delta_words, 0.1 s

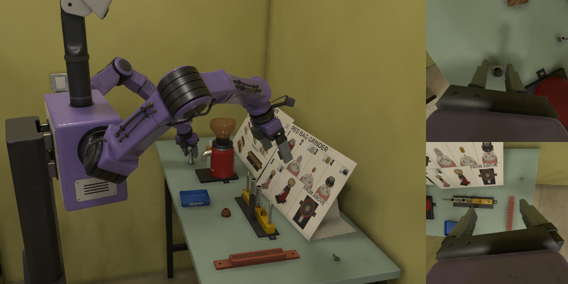R 198 481 1171, 39 90 20, 45 0 -89, 94. L -90 763 1815, 17 91 39, 92 0 -40, 39. Base. Camera 814, 1 36 93, 100 -1 0

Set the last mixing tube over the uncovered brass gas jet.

R right 0 L right 0 close 39 B500500500
